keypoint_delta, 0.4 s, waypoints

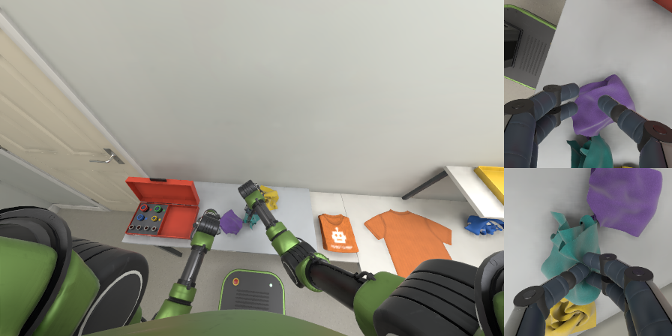R -3 899 355, -23 97 8, -90 -24 36, 0, tips 0 -8 145, 12 3 147, -12 4 146. L -188 889 269, 1 100 0, -28 1 96, 20, tips 0 19 145, 12 -18 146, -12 -18 147. Base. Camera 1011, 0 81 59, 100 0 0

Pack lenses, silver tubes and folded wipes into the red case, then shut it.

R498479497486496507479490510t500522488i500482491m500485492 L500500500501500496498500505t500500500i500500500m500500500 B500500500
